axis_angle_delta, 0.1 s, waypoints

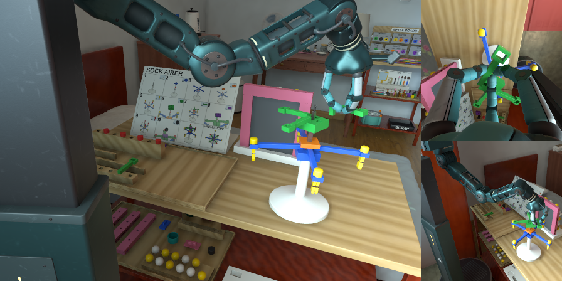R 226 -605 1092, 5 -13 -99, -65 75 -14, 10, tips 0 -18 152, 9 5 150, -9 5 149. Base. Camera -529 -294 1340, 91 1 -42, 3 -100 3

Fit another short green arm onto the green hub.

position: -1.4 2.8 -0.7; rotation: 0.87 -0.47 -0.17 2.5; gripper: 0.0; thumb: 0.0 1.3 -0.7; index: -0.9 -0.9 -0.7; middle: 0.5 -0.6 -0.4
base: 0.0 0.0 0.0
